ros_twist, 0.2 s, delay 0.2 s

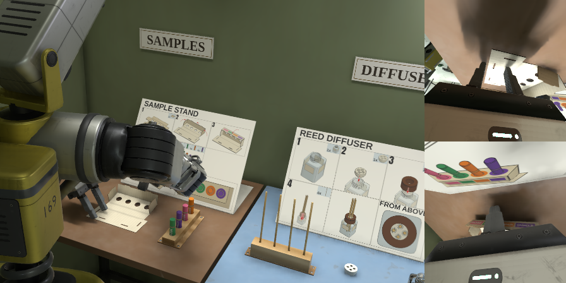R 568 -62 19, 9 31 -95, -28 -90 -33, 0. L 435 34 23, -15 -47 -87, 96 -29 0, 40. Base. Camera -652 -402 782, 91 8 -41, 11 -99 5

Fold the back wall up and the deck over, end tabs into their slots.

right_twist: {linear: {x: -0.048, y: 0.017, z: 0.004}, angular: {x: 0.00, y: 0.00, z: 0.00}}
right_gripper: {position: 0.000}
left_twist: {linear: {x: -0.001, y: 0.000, z: -0.010}, angular: {x: 0.00, y: 0.00, z: 0.00}}
left_gripper: {position: 0.040}
cmd_vel: {linear: {x: 0.000, y: 0.000}, angular: {z: 0.00}}
